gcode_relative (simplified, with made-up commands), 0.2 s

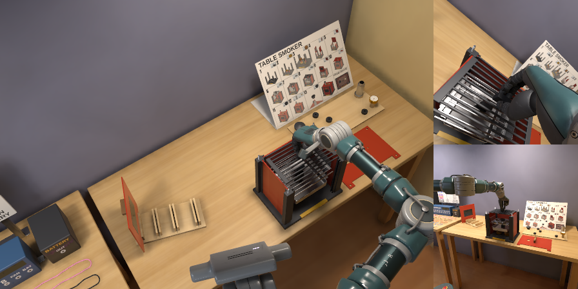R 662 -205 259, 1 1 -100, 85 53 1, 5, tips 17 36 124, 23 56 125, 6 56 125, -9 40 59, -20 38 54. Base. Camera -167 -7 1477, 59 6 -81, -3 -100 -9

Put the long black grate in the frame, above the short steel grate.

G91 G1 X1.2 Y0.4 Z-2.4 A-0.1 B-0.2 C0.5 S0.0
